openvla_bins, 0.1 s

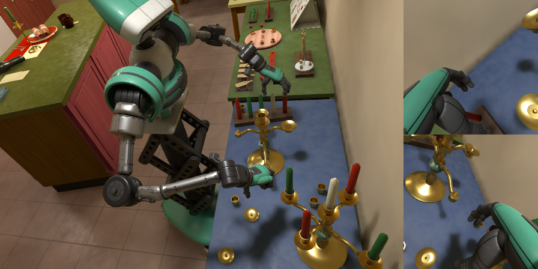R 191 178 954, 22 68 70, 79 -55 28, 74, tips 15 2 124, 24 91 125, 6 91 126, -10 40 66, -21 39 60. L 323 -183 1235, 22 69 69, -93 -7 36, 71, tips 15 -4 125, 24 -89 126, 6 -90 126, -10 -40 64, -22 -39 58. Base. Camera 1022, -22 -68 -70

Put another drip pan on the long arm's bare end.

127 141 141 130 130 132 197 128 128 128 128 128 128 128 128 128 128 128 128 128 128 128 136 127 133 128 124 124 189 128 128 128 128 128 128 128 128 128 128 128 128 128 128 128 128 128 128
